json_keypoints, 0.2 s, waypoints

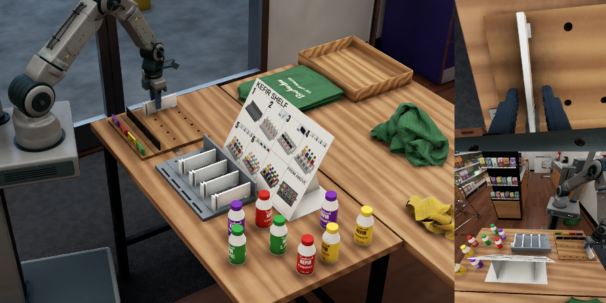R 485 290 36, 1 0 -100, 29 -96 0, 27. Base. Camera 175 -2008 1438, 20 79 -58, 97 -25 0
{"arm": {"points": [483.7, 289.7, 155.6, 477.7, 312.9, 35.6, 491.4, 267.5, 35.5]}, "base": [0.0, 0.0, 0.000]}

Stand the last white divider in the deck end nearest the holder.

{"arm": {"points": [483.8, 289.9, 155.4, 481.7, 300.2, 35.5, 487.6, 280.6, 35.4]}}
